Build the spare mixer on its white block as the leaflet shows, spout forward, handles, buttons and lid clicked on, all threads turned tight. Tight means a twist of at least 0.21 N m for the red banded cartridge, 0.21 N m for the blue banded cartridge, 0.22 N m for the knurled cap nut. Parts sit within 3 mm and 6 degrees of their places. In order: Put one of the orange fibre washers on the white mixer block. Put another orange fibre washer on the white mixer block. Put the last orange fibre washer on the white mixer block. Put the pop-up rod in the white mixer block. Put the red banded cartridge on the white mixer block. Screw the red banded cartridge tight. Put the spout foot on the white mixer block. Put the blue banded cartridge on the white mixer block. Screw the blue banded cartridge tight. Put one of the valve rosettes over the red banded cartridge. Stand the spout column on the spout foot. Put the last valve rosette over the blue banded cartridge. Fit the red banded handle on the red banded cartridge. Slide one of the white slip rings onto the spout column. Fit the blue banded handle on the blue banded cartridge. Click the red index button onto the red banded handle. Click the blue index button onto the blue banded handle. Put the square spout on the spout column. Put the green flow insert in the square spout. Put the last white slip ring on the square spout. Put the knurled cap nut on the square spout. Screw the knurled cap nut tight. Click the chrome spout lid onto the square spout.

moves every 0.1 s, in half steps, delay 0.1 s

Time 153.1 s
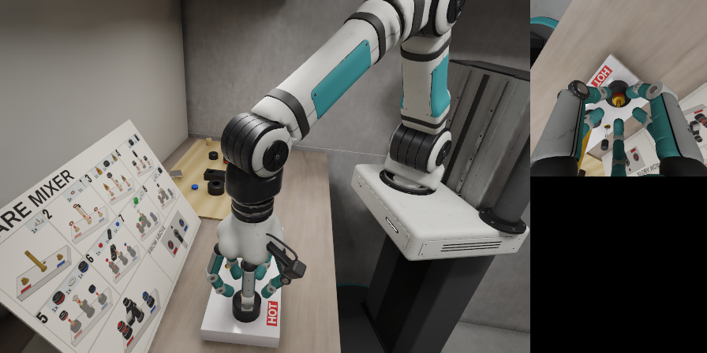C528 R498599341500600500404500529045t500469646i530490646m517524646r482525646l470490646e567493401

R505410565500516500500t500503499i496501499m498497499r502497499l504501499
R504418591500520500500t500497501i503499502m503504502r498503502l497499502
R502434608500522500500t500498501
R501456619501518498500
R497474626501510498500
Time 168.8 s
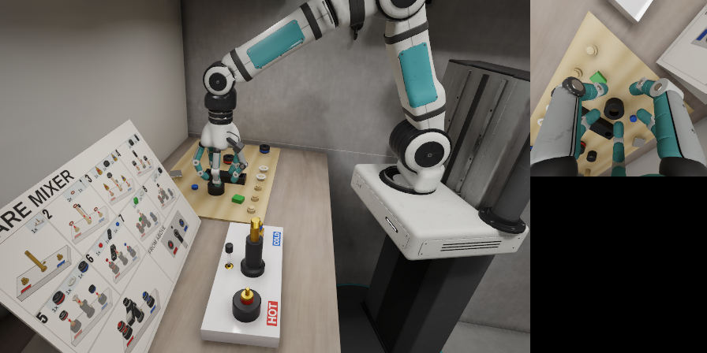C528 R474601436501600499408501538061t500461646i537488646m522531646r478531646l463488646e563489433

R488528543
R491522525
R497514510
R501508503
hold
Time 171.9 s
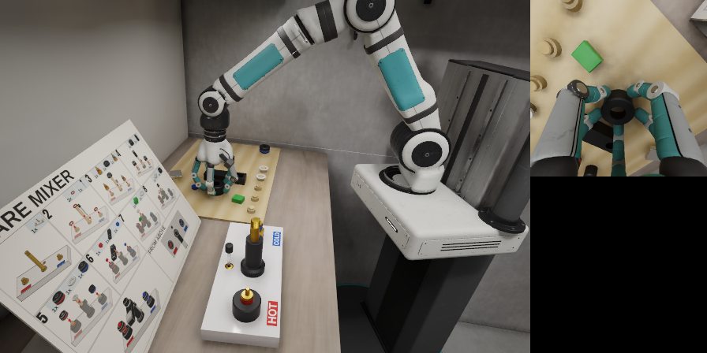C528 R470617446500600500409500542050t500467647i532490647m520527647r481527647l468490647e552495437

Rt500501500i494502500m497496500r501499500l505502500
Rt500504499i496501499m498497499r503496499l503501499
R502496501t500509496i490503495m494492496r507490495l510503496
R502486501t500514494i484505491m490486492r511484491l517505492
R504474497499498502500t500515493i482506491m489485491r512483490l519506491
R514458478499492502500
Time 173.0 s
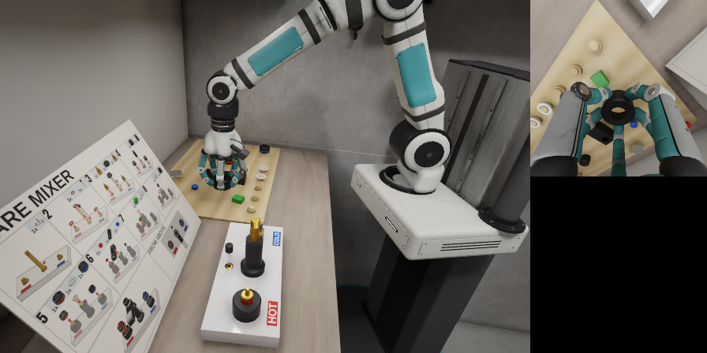C528 R478604432499600500404499527044t500470647i528491646m517524646r482525647l470491646e565488431

R557464406499468497500
R555464405499466497500
R555468405498466499500
R555472409498470499500
R547482423498474499500
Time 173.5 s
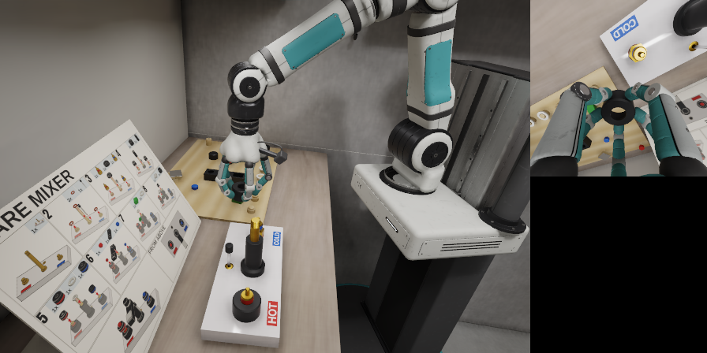C528 R493595406499600501400499496044t500470647i528491646m517524646r482525647l470491646e580483426

R537492438498478499500
R525502459498486499500
R515508476498492499500
R508510490
R503506499
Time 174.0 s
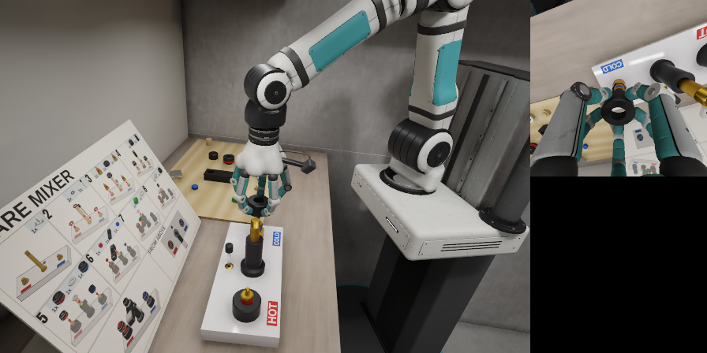C528 R501594391500600500402500479044t500470647i528491646m517524646r482525647l470491646e584482424

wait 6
Ri483505492r510483491
hold
hold
hold
hold
hold
R502504505
R502512505
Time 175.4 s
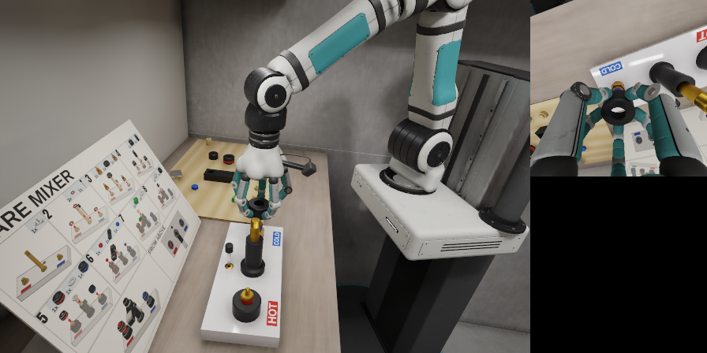C528 R502595390500600500402500479044t500470647i528491646m517524646r482525647l470491646e584482424

R503514504
R502516501
R502524501
R501536503
R501546503
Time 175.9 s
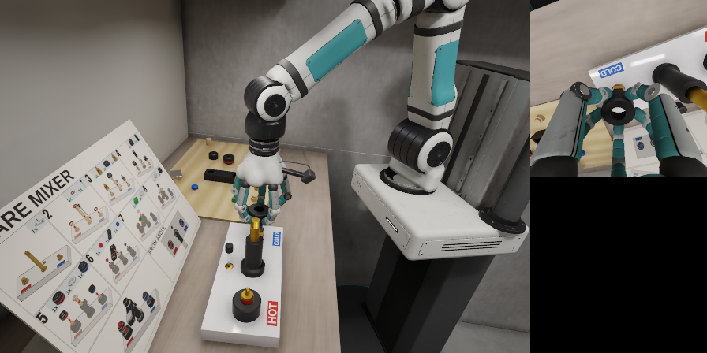C528 R502600390500600500402500479044t500470647i528491646m517524646r482525647l470491646e581483423

R501552503
R501540503
R503524504
R503508504
hold
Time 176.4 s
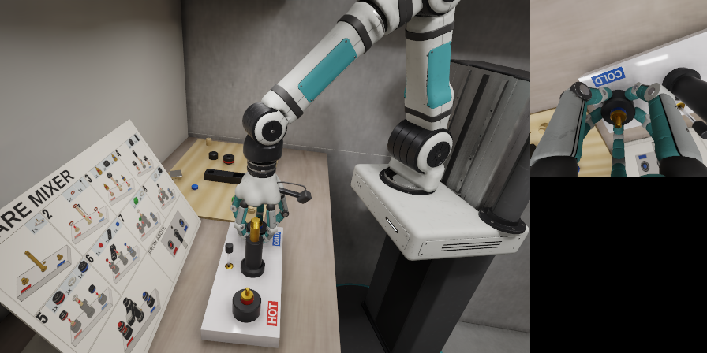C528 R502611390500600500402500479044t500470647i528491646m517524646r482525647l470491646e575485421

hold
R501500503t500507497i491502497m494493497r505491496l510503496
Rt500501500i499500500m499500500r500499500l501500500
Rt500499500i501500500m500501500r500501500l499500500
hold
Rt500499500m500500499r499500500l499500500
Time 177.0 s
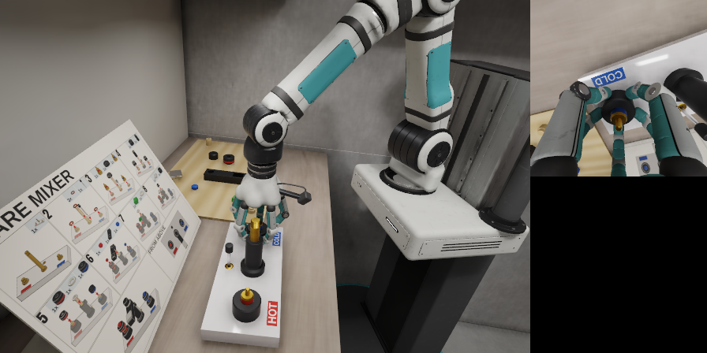C528 R502612391500600500402500479048t500468647i530491647m518526647r481526647l469490647e575485421

Ri501500500m500500499r499500500
Rt500495500i504498500m503504500r497504500l495498500
Rt500493499i507498499m504506500r496505499
Rt500495499i505498499r497504499
Ri503499500m502502500r499502500l499500500
hold
Rt500501500
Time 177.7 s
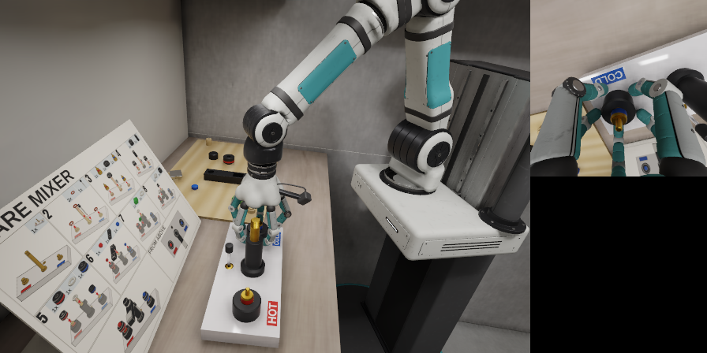C528 R502612391500600500402500479060t500462646i536488646m522531646r478531647l464489647e575485421

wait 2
R502484501t500502500i497501500m498498500r502497500l503501500
R502468501t500501500i498501500m499499500r502497499l503501499
R503450504t500505499i492503498m495494498r505492497l509503497
R501442507500498500500t500502500i498501500m499499500r501498500l502500500
R499448527500492500500t500502500i497501500m499498500r502498500l503500500
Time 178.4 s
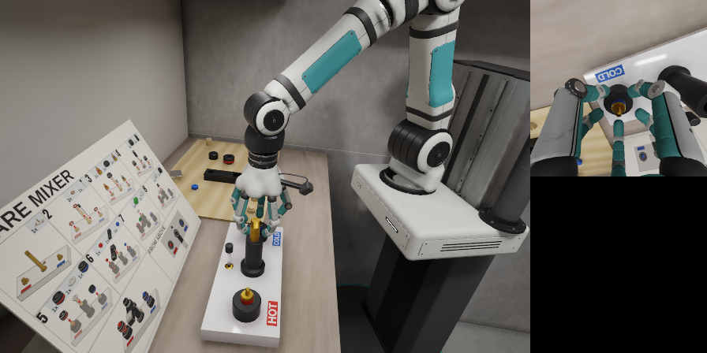C528 R502604391500600500402500479051t500466646i531490646m520527645r481526645l470491645e579484422

R494464552500486500500t500506498i492502497m495493497r505493497l508502497
R489478583500480500500t500499500i500499500m500500501r500501500l499500500
R482488604500476500500t500498501i503499501r498503501l496499501
R476498614502478501500
R472506617503482499500
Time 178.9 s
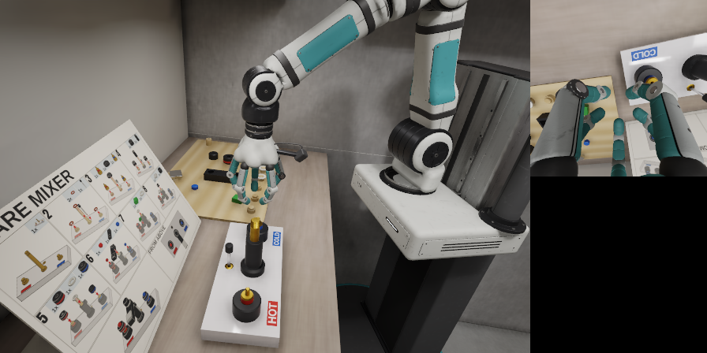C528 R498597410500600499407499463049t500466646i530490646m519526646r481526646l470490646e584482427

R468510620503484499500
R467512619502488501500
R468512617502488501500
R469512618502486501500
R468512620502486501500
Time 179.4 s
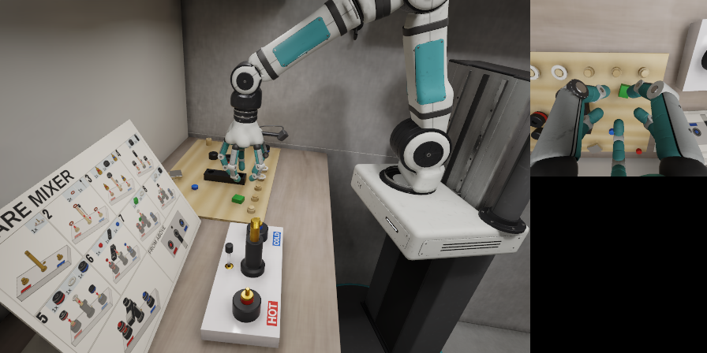C528 R489600441500600500413500451051t500466647i532490646m520527647r481527646l468490646e577484433

R468512620502486501500
R469512618502484501500
R468512617502486501500
R469512615502486501500
R470514612502486501500
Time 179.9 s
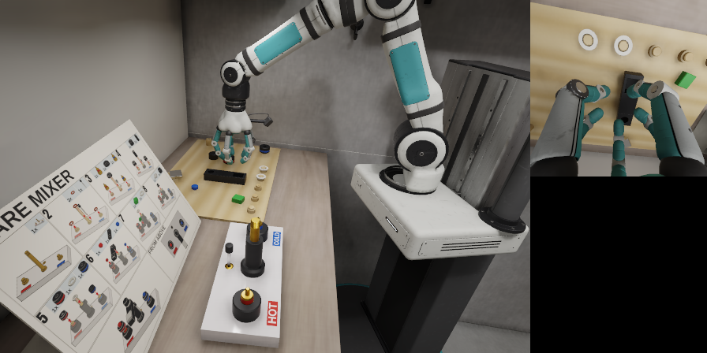C528 R481603473500600499421500439051t500466647i532490646m520527647r481527646l468490646e565489443

R475514598502488501500
R480516578502490501500
R487516552502494501500
R493516530502496501500
R497510514
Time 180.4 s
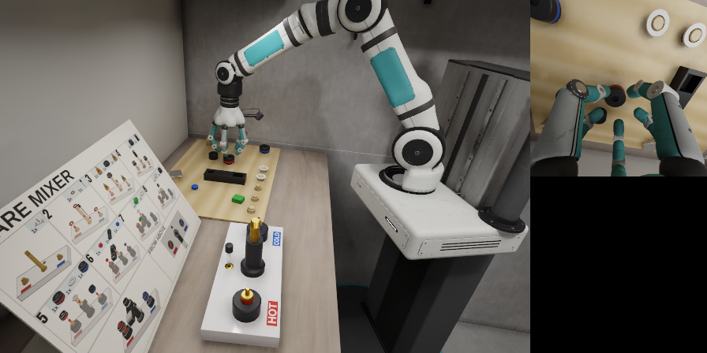C528 R475608494500600499427500432051t500466647i532490646m520527647r481527646l468490646e555496454

R500506504
hold
hold
hold
hold
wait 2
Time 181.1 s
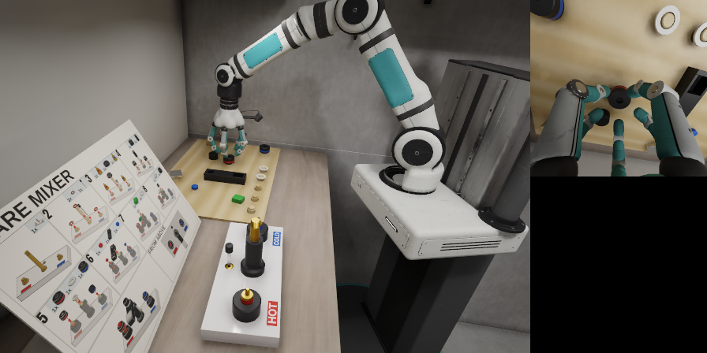C528 R474609495500600500427500432051t500466647i532490646m520527647r481527646l468490646e554497455

R502498496
hold
hold
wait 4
R504506500
R505514498t500502500i499500500m499499500r500499500l501500500
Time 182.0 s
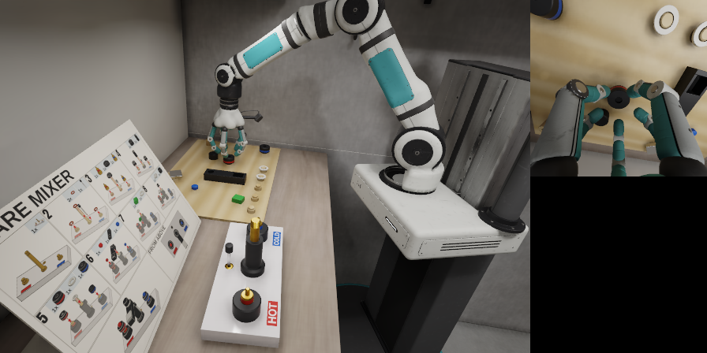C528 R474609495500600500427500432051t500466647i532490646m520527647r481527646l468490646e554497454

R505522498i498501500m499498500r501499500
R503526499t500505498i493502498m495493497r504494498l507502498
R502526501t500502500i498501500m498498500r501499500l502501500
R502520501t500504501i497501501m498497501r502498501l503501501
R503510499t500503501i498501501m499498501r501498501l502501501
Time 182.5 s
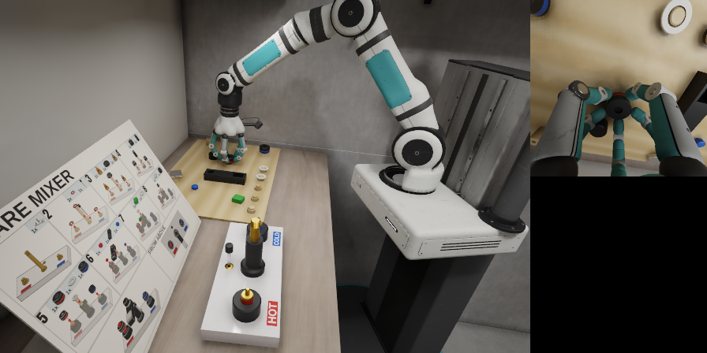C528 R475616495500600500427500432043t500470646i528491646m517523646r483524645l472491646e552499456

Rt500505500i496501500m498496500l503501500
Rt500506500i495502500m497496500r503496500l504502500
Rt500505500i495501500m498498500l504501500
Rt500500499i498501500m500500499r500501500l499500500
Rt500506497i493502497m495493496r504494497l507502497
Rt500511495i487504493m491487493r509488493l514504493
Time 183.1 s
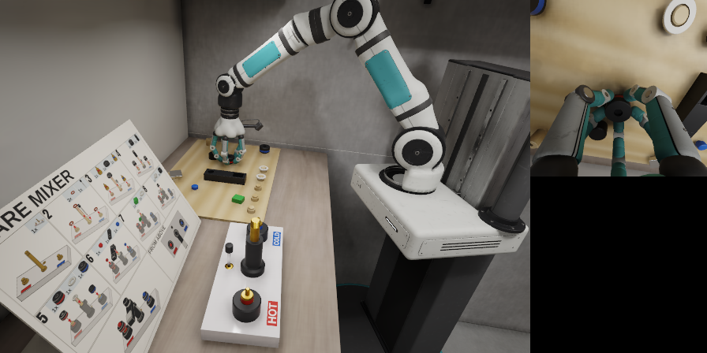C528 R475617494500600500427500432038t500474647i524492647m516521647r484523647l473492647e552499456

R501486498t500514493i482506490m488483490r512484490l519506490
R501470494
R503456470t500513494i484505491r511485491l516506492
R506450439
R509452409
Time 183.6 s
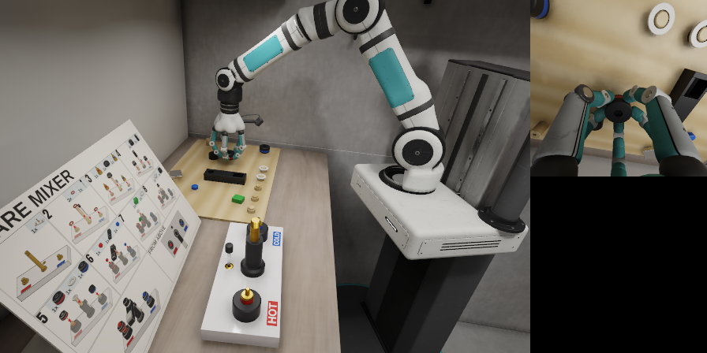C528 R475611490500600500427500432034t500476646i523493646m515520646r485521646l476492646e554497454

R510462391
R509468384
R508472381
R508472381
R507472383498498499500
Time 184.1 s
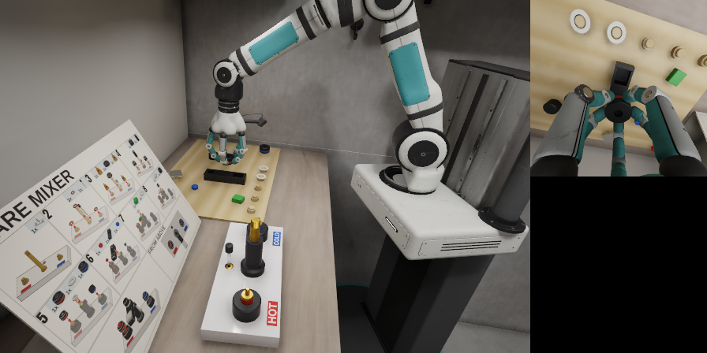C528 R477601460500600501427500432034t500476646i523492646m515520646r485521646l476492646e563489441

R507472383
R508474381
R510474382i484506491m488485491l516505492
R510476382
R510476382
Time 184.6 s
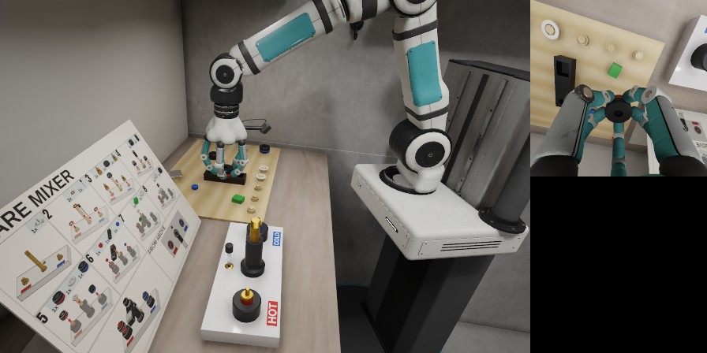C528 R479594428500600501427500431034t500476646i523493646m515520646r485521646l476492646e570486431

R509476384
R509476384
R509474384498498499500
R506472385
R503472383
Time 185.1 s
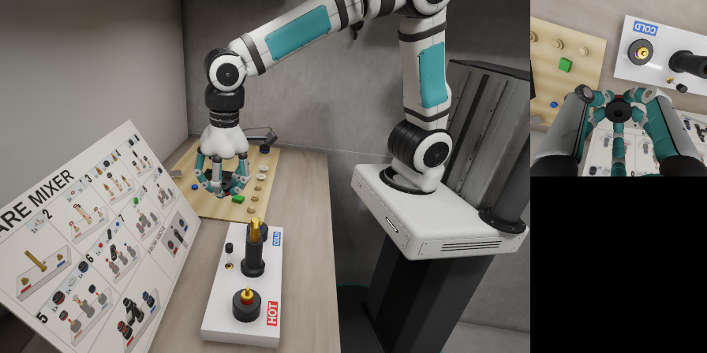C528 R482588396500600501428501431034t500476646i523493646m515520646r485521646l476492646e572486423

R505474384
R511478385499498502500
R524488386499496502500
R535498387497496501500
R545510394498496499500
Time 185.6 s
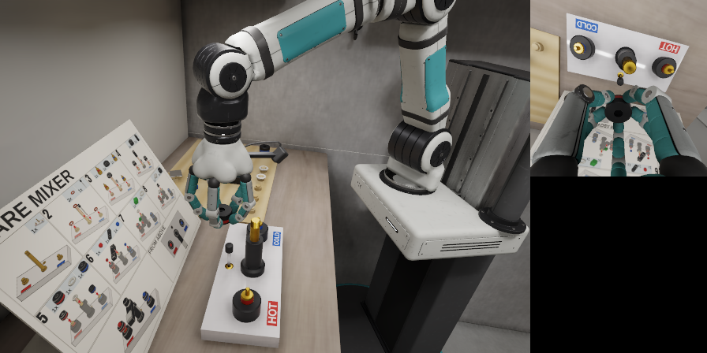C528 R485584364500600501429501429034t500476646i523493646m515520646r484521646l476492646e569488413

R553522404498494499500i484506492m489484491l515506493
R552532422
R544536442497496501500
R528534465
R516528484
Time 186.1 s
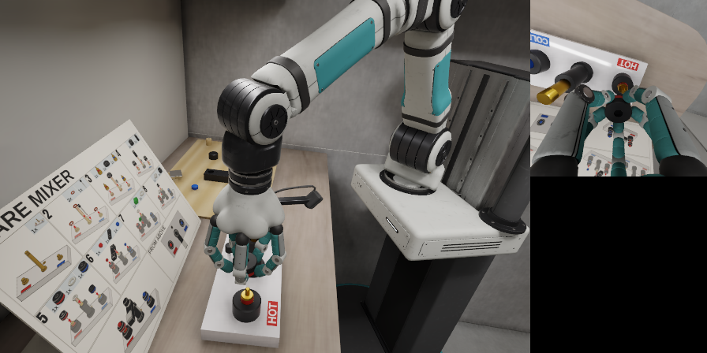C528 R497591341500600501432500426034t500476646i523493646m515520646r485521646l475492646e569491404

R509518496
R504510502
R501502503
hold
hold
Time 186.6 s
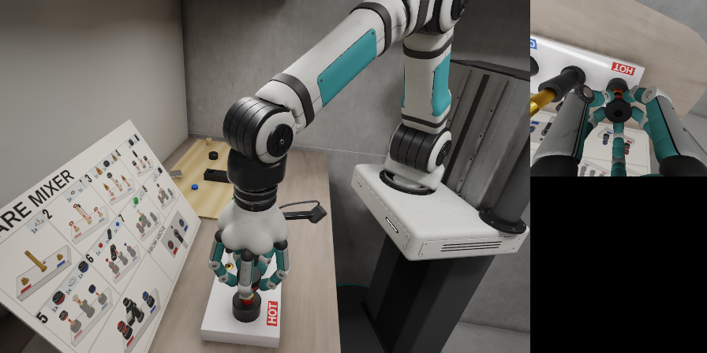C528 R498595340500600500432500426034t500476646i523493646m515520646r485521646l475492646e569492402

hold
hold
hold
R502496505
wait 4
Ri484507491
hold
hold
R501504503
R501512503
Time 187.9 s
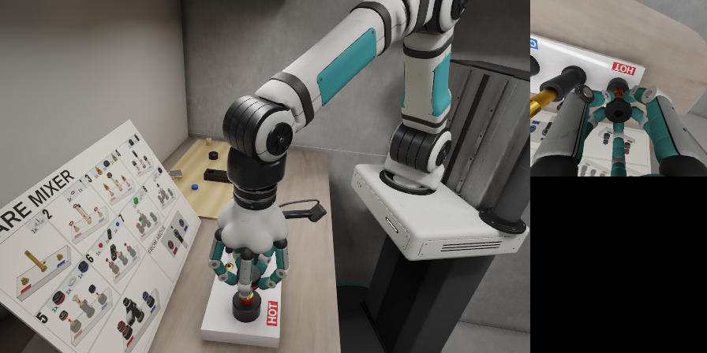C528 R498595340500600500432500426034t500476646i523493646m515520646r485521646l475492646e569491403

R501516503
R501516503
R501516503
R503516504
R503510504
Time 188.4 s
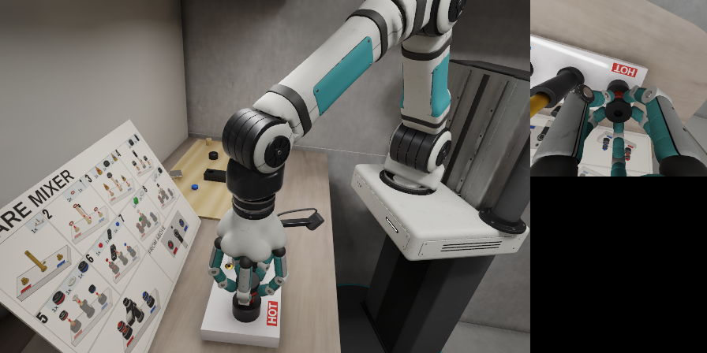C528 R498600341500600500432500426034t500476646i523493646m515520646r485521646l475492646e567492401

hold
R502498501
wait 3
Rt500519489i474510483m482476482r517476482l525510485
Rt500528483i465513473m476468472r523468472l535513475
R501502503t500528482i464513472m476468471r524468471l535513474
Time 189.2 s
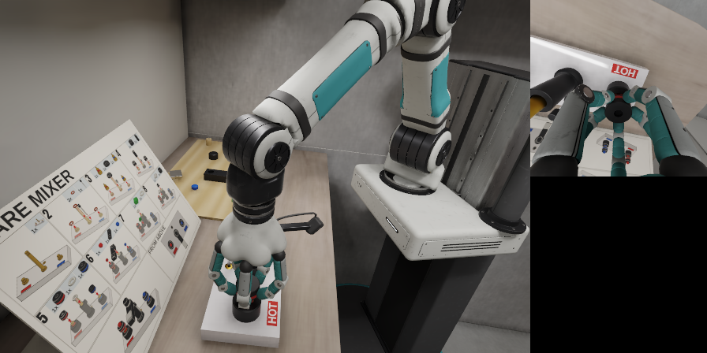C528 R498601341500600500432500426034t500476646i522493646m515520646r485521646l476492646e567493401

R501508503m476467471l535513474
R501512503r524468471
R501516503
R501520503
R501524503
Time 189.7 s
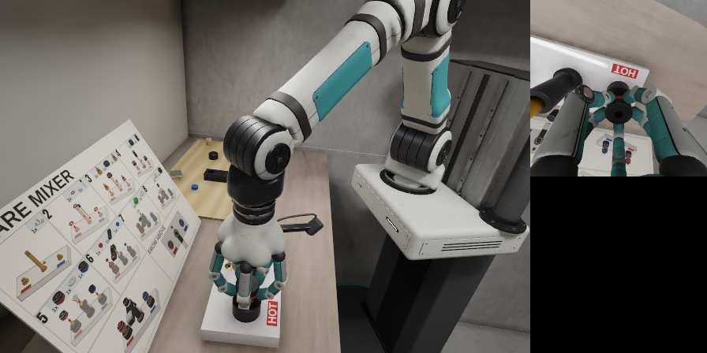C528 R498602341499600500432499427033t500477645i522493645m515520646r485521645l477492645e567493401

Ri464511473r523468473l535512474
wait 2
R502514501
R502506501
R501500503
R501494503
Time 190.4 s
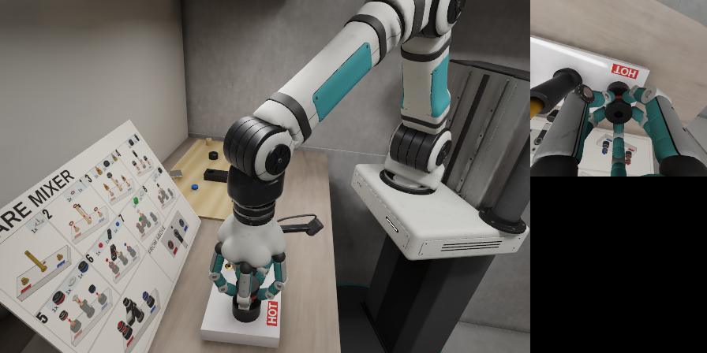C528 R498602341499600500432499427033t500477646i522493645m515520646r485521645l477492645e567493401

R501494503
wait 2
Rt500515492i480507488m486482488r513482489l520507489
Rt500499500i499500500m500499500r500499500l501500500
Ri500499500m500501500r499500500l499500500
Ri500500499
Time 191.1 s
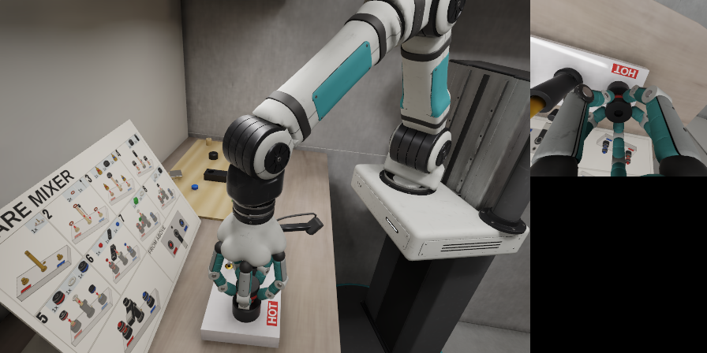C528 R498601341499600500432500426036t500475646i524492646m516521647r484522646l476491646e567493401

Rt500500499i500500499m500500499r500500499l500500499
Rm500500499r500500499
Rt500496500i504499500m502503500r498503500l496499500
Rt500494500i506498500m503505500r497505500l494498500
Rl494499501
Rm501502500r499502500l497500501
Rt500499501i501500501r500500501
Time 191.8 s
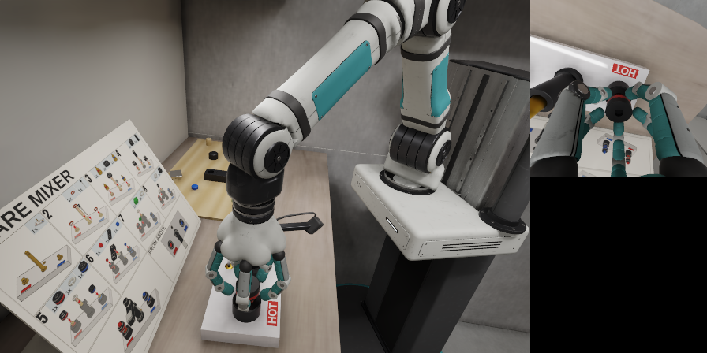C528 R498601341500600500432500426048t500469646i529490646m519526646r481526646l470490646e567493401

hold
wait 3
R502486501t500502500i498501500m499498500r501498500l503501500
R503470504t500504499i494502498m497496499r504495498l505501499
R502446513500498500500t500502500i498500500m500499500r501498500l501500500
R502428529500496500500m500500501l501500500
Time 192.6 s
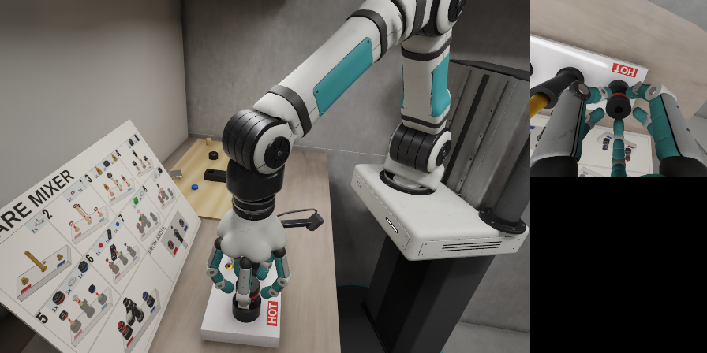C528 R498598341500600500432500426045t500470647i529491646m518525646r482525647l471491646e568492402

R505420557500494500500
R507424586500492500500i501500500
R509442608500488500500
R510462618501486498500
R508486623501486498500
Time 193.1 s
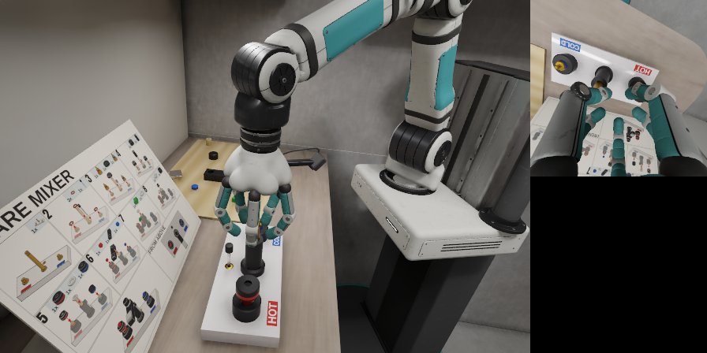C528 R499580358499600500438499422044t500470647i528491647m518525647r482524647l472491646e578485415

R507504625502486501500
R507520625502486501500
R508526623503486499500
R508530623503488499500
R508532623502488501500
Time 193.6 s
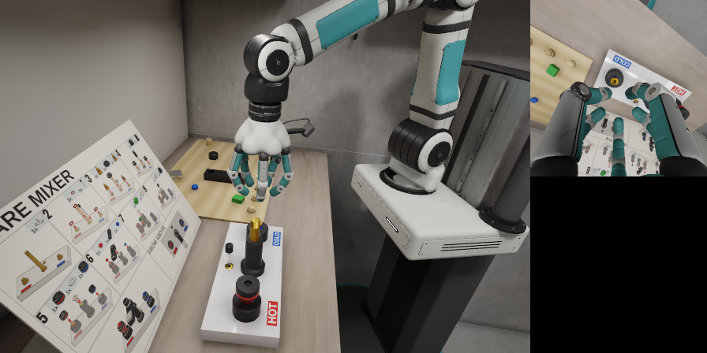C528 R501582391500600500448500414044t500470647i528491646m518525647r482524647l472491646e589481426

R508532623502486501500
R508534623502486501500
R506534622503488499500
R506534622503488499500
R506536622502488501500
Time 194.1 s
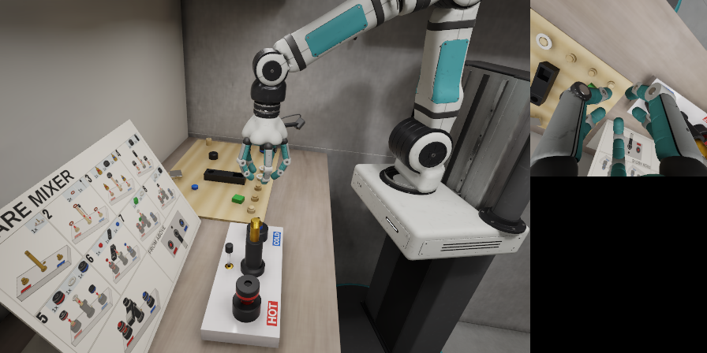C528 R503591423500600500459500409044t500470647i528491646m518525647r482524647l472491646e593481430

R506538622502488501500
R506536622502488501500
R506534622503488499500
R506532622503488499500
R505534619502488501500
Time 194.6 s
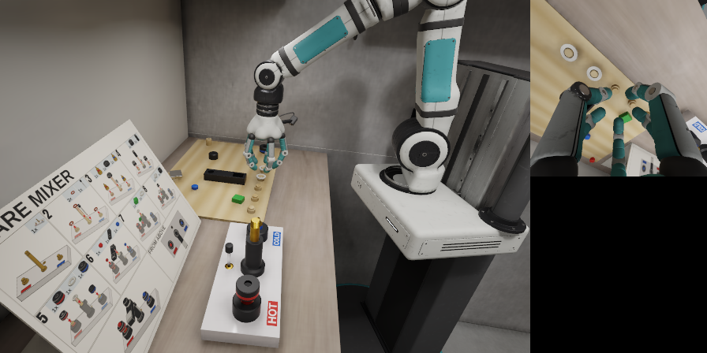C528 R504600456500600499470499405044t500470647i528491646m518525647r482524647l472491646e586482435

R507532604502490501500
R506530585503492499500
R504528559
R501524535502498501500
R500516516
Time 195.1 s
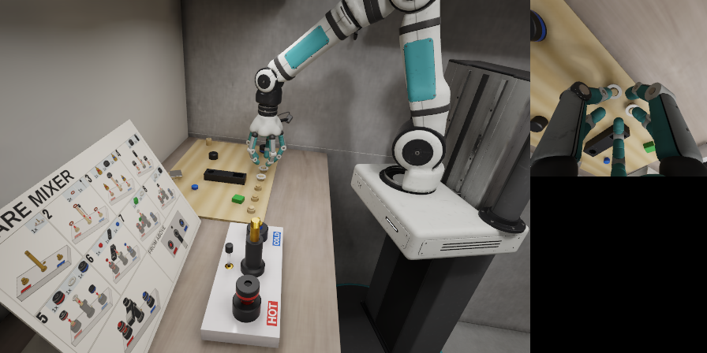C528 R505609481500600499477499403044t500470647i528491646m518525647r482524647l472491646e577485443

R502508505
R502502501
hold
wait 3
R501500498
hold
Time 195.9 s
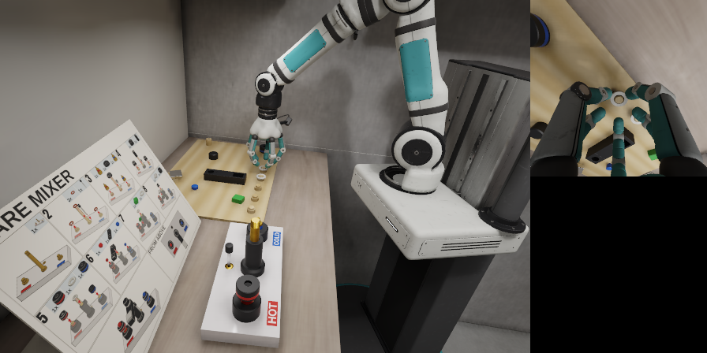C528 R505611483500600500478500402044t500470647i528491646m518525647r482524647l472491646e575485445

R501500498
hold
hold
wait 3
R504508502t500502500i498501500m498498499r502498500l502501500
R505520503t500504499i496501499m496495498r503496498l504501499
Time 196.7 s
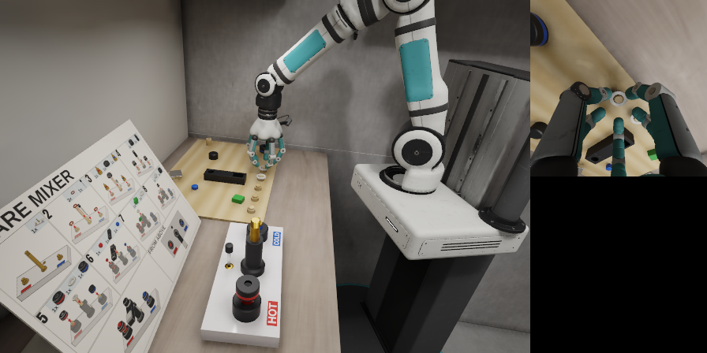C528 R505612482500600500478500402044t500470647i528491646m518525647r482524647l472491646e575485445

R504528502t500502500i499500500m499498500r501499500l500500501
R502528501t500504500i497501500m498497500r502497500l502501500
R500516500t500504501i496501501m498497501r502497501l503501501
R503504499t500505500m497496500r503496500l504501500
Rt500505500i495502500m497496500r503496500l505501500
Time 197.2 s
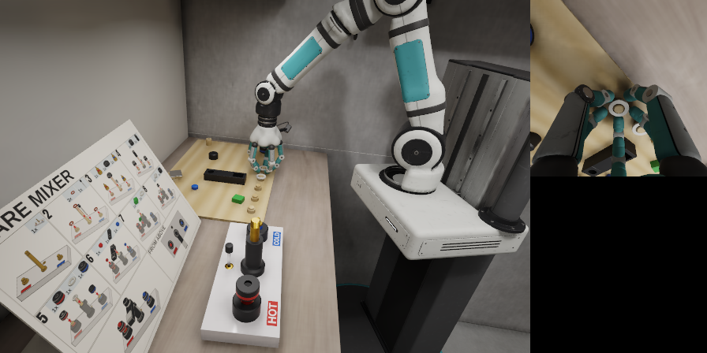C528 R505618483500600500478500403033t500476647i524492647m515520647r485520647l475492647e572487447

Rt500506500i494502500m497495500r503496500l505502500
Rt500501500i494502500m499499500r500499500l505502500
Rt500503499i498501499m498498499r502498499l502501499
R500498500t500506497i494502496m495494496r505493496l506501497
R500488500t500509495i490503494m492490494r508489494l510503494
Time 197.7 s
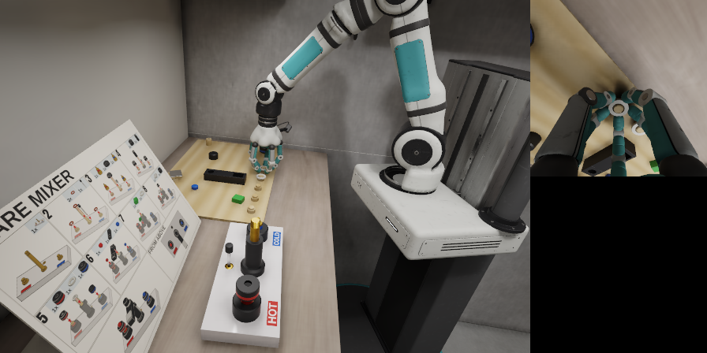C528 R506617483500600500478500403029t500479648i520494648m513518648r486519648l478493647e572487447

R501474498t500511494i488504493m491488492r509488492l513504493
R502460492t500510495
R500450479m491489493r509488493l512503494
R499450444i489503495
R496454411500502500500
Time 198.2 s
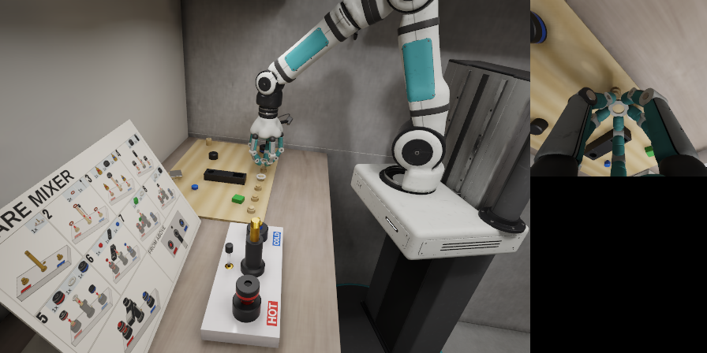C528 R505608479500600500478500403026t500480647i519494646m513517647r487518647l479494646e577485443

R496460391
R497462382498504499500
R496464379498504499500
R495464381
R495464381498502499500
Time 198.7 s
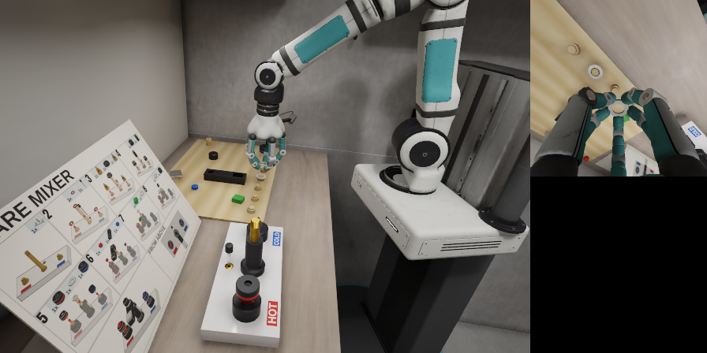C528 R504598449500600501475501403026t500480647i519494646m513517647r487518647l479494646e588481434

R495464381498504499500
R495466381497504501500
R493466380497504501500
R495464381
R495462381498502499500
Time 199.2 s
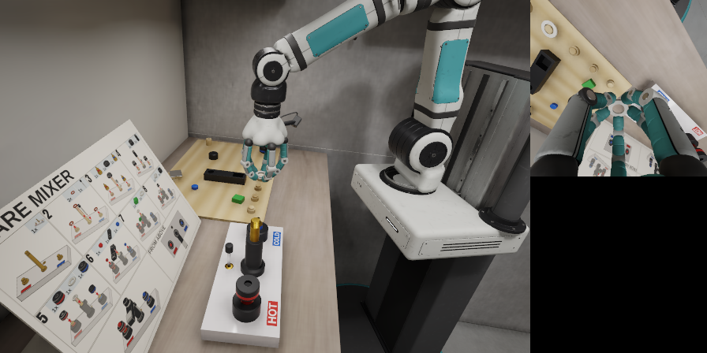C528 R503589416500600501472501404026t500480647i519494646m513517647r487518647l479494646e593481430

R495464381498504499500m491490494r509489493
R493466380
R493468380497504501500
R495472381
R494484394498502499500
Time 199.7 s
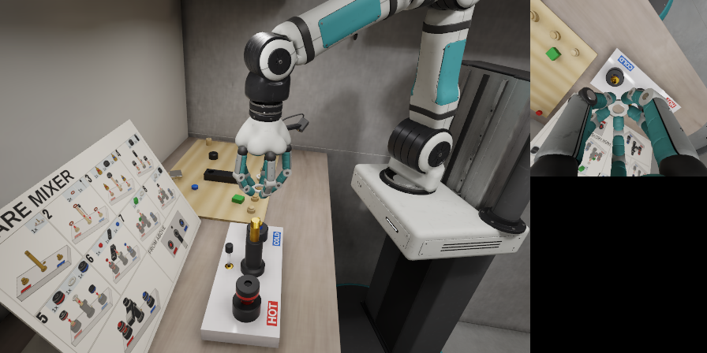C528 R501579384499600501469501405027t500480647i519494646m513517647r487518647l479494646e588481425

R495496413498502499500
R496508441
R500514466497502501500
R502512485
R500506496
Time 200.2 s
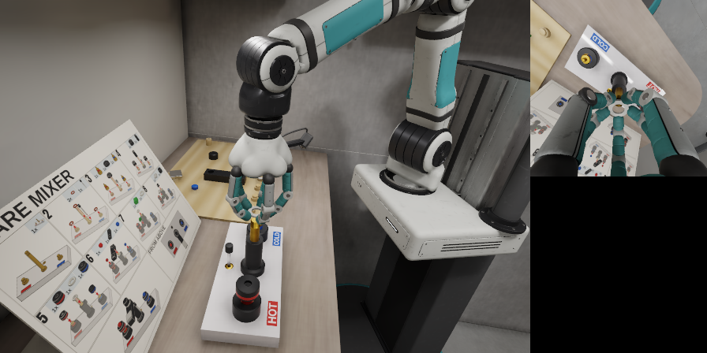C528 R500581366500600501467501405027t500480647i519494646m513517647r487518647l479494646e581484418

Ri489504495m490491494r510489493l513502494
R503500504
R503500504
hold
hold
hold
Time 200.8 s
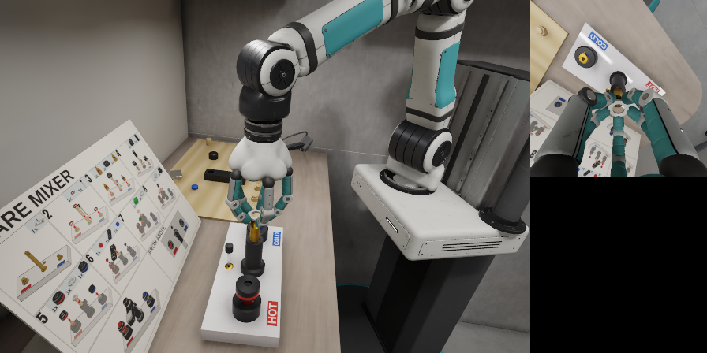C528 R500581365500600500467500405027t500480647i519494647m512518647r487518647l479493646e581484418

hold
R503498504
hold
hold
Ri489503494m491489494l512504494
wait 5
R500502504
